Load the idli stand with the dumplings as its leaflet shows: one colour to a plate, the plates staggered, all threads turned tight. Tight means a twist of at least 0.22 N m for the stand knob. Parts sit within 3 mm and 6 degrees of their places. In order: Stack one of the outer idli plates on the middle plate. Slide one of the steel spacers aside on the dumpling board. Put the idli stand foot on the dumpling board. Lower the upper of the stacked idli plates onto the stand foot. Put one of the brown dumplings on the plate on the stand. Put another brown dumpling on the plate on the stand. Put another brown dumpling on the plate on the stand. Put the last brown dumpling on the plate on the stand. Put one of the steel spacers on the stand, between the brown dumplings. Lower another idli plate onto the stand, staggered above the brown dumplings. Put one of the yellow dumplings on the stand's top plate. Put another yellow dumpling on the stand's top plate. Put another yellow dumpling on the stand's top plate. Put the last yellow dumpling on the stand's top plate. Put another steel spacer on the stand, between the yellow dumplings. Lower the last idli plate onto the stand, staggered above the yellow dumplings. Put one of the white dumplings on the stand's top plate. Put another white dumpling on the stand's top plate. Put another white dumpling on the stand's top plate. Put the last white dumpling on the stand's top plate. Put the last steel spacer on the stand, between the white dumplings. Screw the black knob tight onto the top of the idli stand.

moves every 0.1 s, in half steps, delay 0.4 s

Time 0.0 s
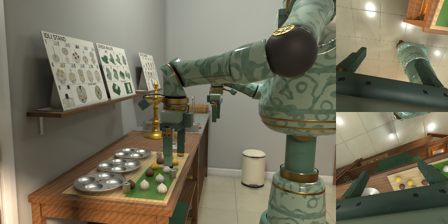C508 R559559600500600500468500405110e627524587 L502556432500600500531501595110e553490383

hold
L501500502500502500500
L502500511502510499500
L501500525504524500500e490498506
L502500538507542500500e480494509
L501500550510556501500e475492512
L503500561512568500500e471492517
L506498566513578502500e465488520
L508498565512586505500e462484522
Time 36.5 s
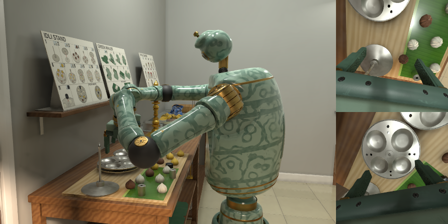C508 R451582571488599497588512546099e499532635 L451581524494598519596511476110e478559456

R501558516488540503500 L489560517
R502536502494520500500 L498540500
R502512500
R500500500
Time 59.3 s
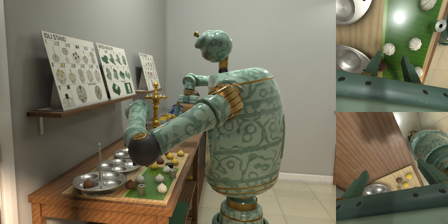C508 R528567665492599485588500453110e604514670 L474591527505599512595500468044e478554451

L534500600498500502503e489498611
L535500602496500502500e497498614
L535502602e505496614
L533504602498500500500e513496609
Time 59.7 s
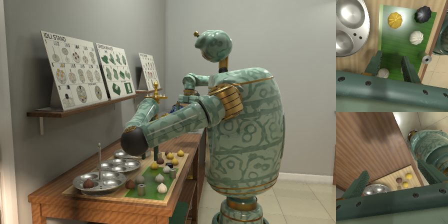C508 R528567665492599485588500453110e604514670 L481592549503600509595500469044e471553474

L532506598498500500500e523498603
L525520575498500502500e527508576
L517532547e527522546
L507526522500500500500
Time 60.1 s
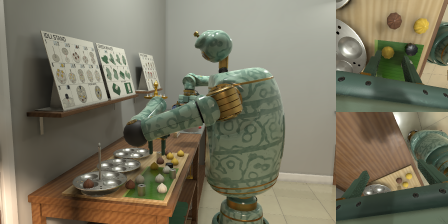C508 R528567665492599485588500453110e604514670 L488593570502600505595500469047e472552498

hold
hold
hold
hold
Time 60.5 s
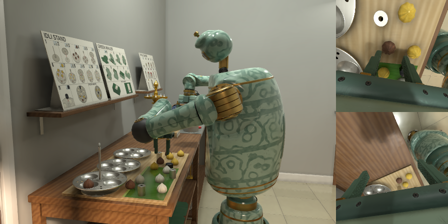C508 R528567665492599485588500453110e604514670 L492597582501600503595500469047e477554511

hold
L492518505
L487536509
L488544507
L496538502502500502487
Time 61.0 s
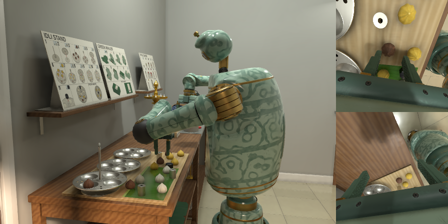C508 R528567665492599485588500453110e605514670 L491598582501600504595500469047e477554510

L500524500
L500510500
hold
hold
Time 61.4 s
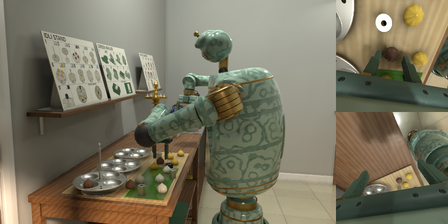C508 R528567665492599485588500453110e604514670 L489605583502600503595500469047e479560510

hold
hold
hold
hold
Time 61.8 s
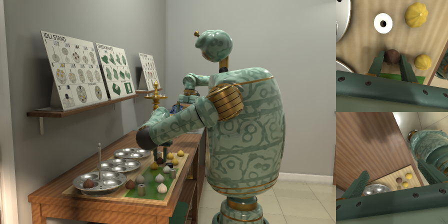C508 R528567665492599485588500453110e604514670 L489606583501600504595501469035e480560510

L500502498
L500498498
L502490498
L500478498
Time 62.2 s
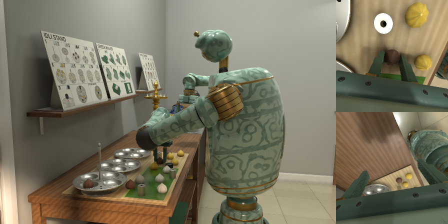C508 R528567665492599485588500453110e604514670 L489607583501600504595501469035e480560510

L500456498500498500500
L494440492500494500500e480462499
L470440468500486500500e472462474
L444454441500480498500
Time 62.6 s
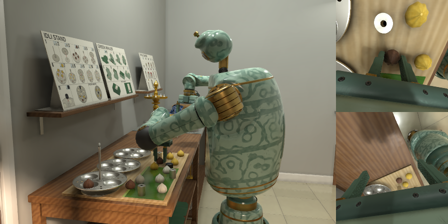C508 R528567665492599485588500453110e604514670 L489605583501600504595501469034e479559510

L427470424500478498500
L423484419498480498500
L423488419498480500500e483492419
L423488419498480500500e489494421
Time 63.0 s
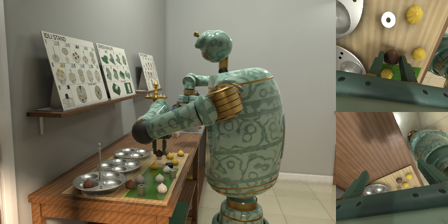C508 R528567665492599485588500453110e605514670 L485594579500600505597501475034e473551504

L425490417500478500500e493492422
L423490417500478500500e497490426
L423490419500478500500e502490432
L423488421498480500500e504490440
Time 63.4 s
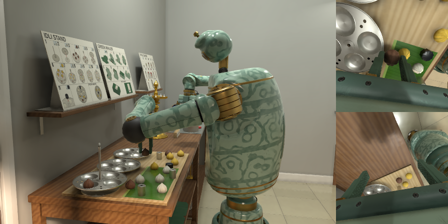C508 R528567665492599485588500453110e605514670 L469591562500600504600500490034e469549487

L423488419498480500500
L423490419498480500500
L423490419500478502500
L425490419500478502500
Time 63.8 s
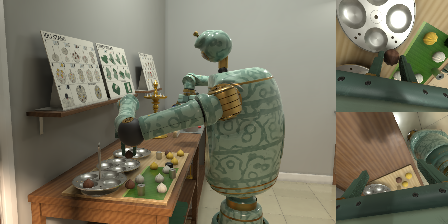C508 R528567665492599485588500453110e605514670 L453588545500600505600500506034e469547472

L425496419500478500500
L429506424500480500500
L451530447498482500500
L474548472498486502500
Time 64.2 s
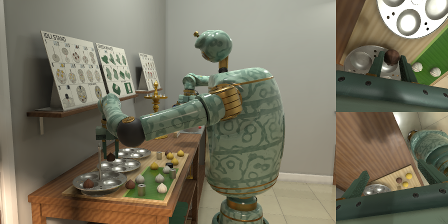C508 R528567665492599485588500453110e605514670 L436586527499600504598500521034e471545462

L492536493500492502500
hold
hold
L502500500
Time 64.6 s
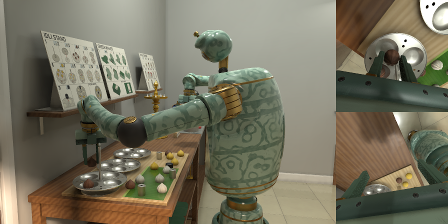C508 R528567665492599485588500453110e605514670 L424590514499600504594499535034e472546459

hold
L500504500
L498516500e503516508
L496526500
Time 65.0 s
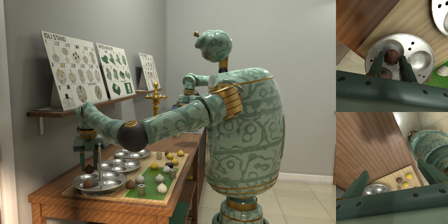C508 R528567665492599485588500453110e605514670 L423593513498600504593500537034e472547459

L498530498
L500524498500500500507
L500512500
hold
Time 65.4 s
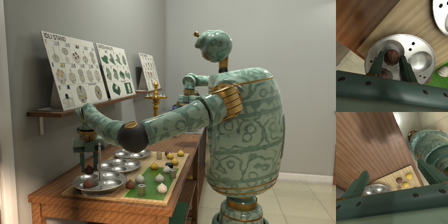C508 R528567665492599485588500453110e605514670 L423596513499600504593500537034e473550460

hold
L502492500
L502466500
L509444509
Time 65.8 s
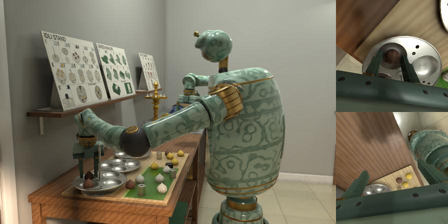C508 R528567665492599485588500453110e604514670 L422600513499600504593500537041e473552460

L528442536504502502500
L548458563504504502500
L561480576504504502500
L567494584504504502500
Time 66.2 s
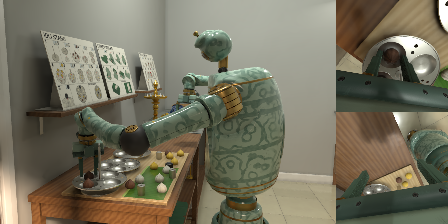C508 R528567665492599485588500453110e604514670 L422595513499600504593500537041e472548460

L570502586506504502500
L568502586506504500500
L567504584506504500500e495514548
L568504586506504502503e495516554
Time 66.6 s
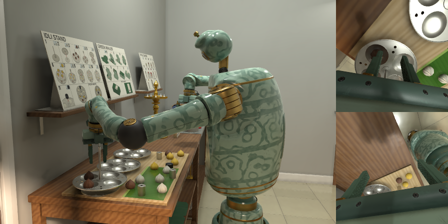C508 R528567665492599485588500453110e604514670 L433588527497600507594501535041e471547463

L570504586506506502500e498514558
L567504584e498510562
L567504584504504500500
L568504586506504502500
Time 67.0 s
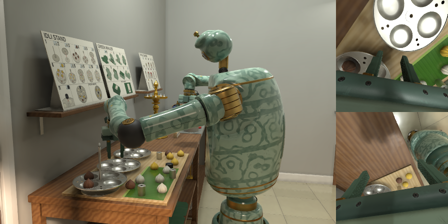C508 R528567665492599485588500453110e604514670 L447589545496599511595500532041e470549473

L568502586506504502500
L570502586506504502500
L570502586506504502500e519510577
L567504584506504502500e525514577
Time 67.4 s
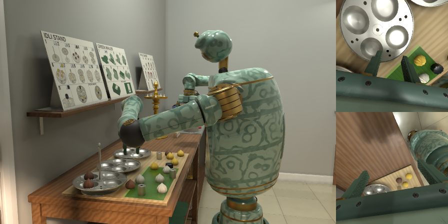C508 R528567665492599485588500453110e604514670 L461590563496599514596500529044e469550487

L567504584506504502500e529510578
L567502584506504502500e533506578
L570502586506504502500
L570504586506504502503
